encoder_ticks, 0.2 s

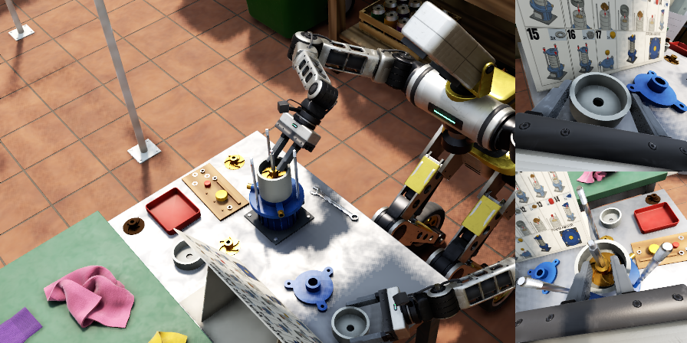R joints 117 38 -93 98 -112 77 65, 578 -152 209, 77 -2 -64, -3 -100 0, 29. L joints 78 50 -82 69 -45 24 -56, 688 243 42, 75 -58 -31, -61 -79 0, 87. Torso joints 158. Base. Camera 1283 850 1438, -38 -59 -71, -78 62 -10
3376,2478,995,3169,774,2930,2788,29,2935,2614,1112,2829,1539,2316,1414,87,158,0,0,2048

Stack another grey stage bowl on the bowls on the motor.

3408,2494,1017,3214,803,2974,2802,29,3018,2627,1067,2851,1505,2332,1501,82,158,0,0,2048
